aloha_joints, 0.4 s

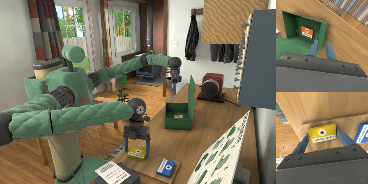R joints 128 69 -125 114 -84 92 -40, 657 -474 30, 1 -15 -99, 99 -16 3, 97. L joints 108 38 -95 96 -63 73 -119, 793 59 131, 3 -42 -91, -6 91 -42, 28. Torso joints 482. Base. Camera 852 -1141 570, -24 91 -34, 97 25 -4
[1.878, 0.664, -1.658, 1.674, -1.106, 1.271, -2.084, 0.26, 2.236, 1.206, -2.175, 1.982, -1.469, 1.604, -0.705, 0.88, 0.482, 0.000, 0.000, 0.000]

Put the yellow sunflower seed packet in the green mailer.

[1.878, 0.664, -1.658, 1.675, -1.106, 1.271, -2.083, 0.26, 2.225, 1.210, -2.176, 1.986, -1.479, 1.595, -0.703, 0.88, 0.482, 0.000, 0.000, 0.000]
